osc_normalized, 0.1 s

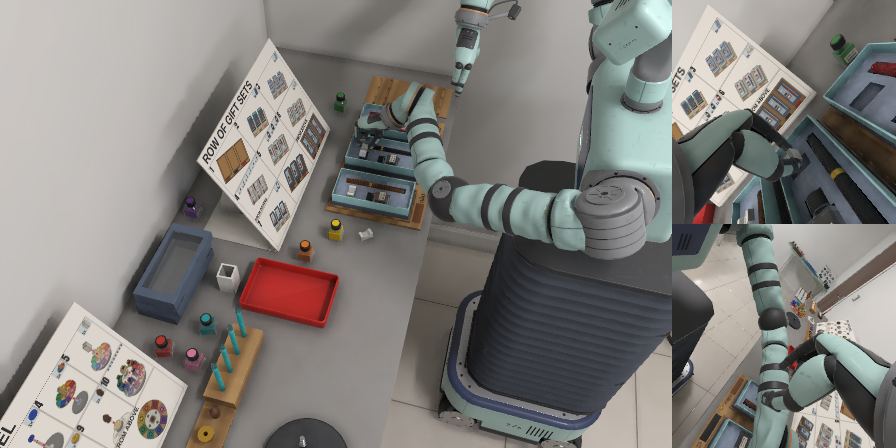R 359 -79 328, 0 0 -100, 9 100 0, 23, tips 12 15 105, 13 64 106, 5 36 62. L 563 -118 61, 10 8 -99, -100 1 -10, 4, tips 13 -27 104, 13 -50 105, 5 -37 53. Base. Camera 329 938 1142, 17 -58 -79, -96 -28 0

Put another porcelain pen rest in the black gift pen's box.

[0.000, 0.000, 0.000, 0.000, 0.000, 0.000, 0.44, 0.000, 0.000, 0.000, 0.000, 0.000, 0.000, 0.000, 0.000, 0.000, 0.001, -0.001, -0.015, 0.006, -0.012, -0.003, 1.00, 0.000, 0.000, 0.000, 0.000, 0.000, 0.000, 0.000, 0.000, 0.000, 0.000, 0.000, 0.000]
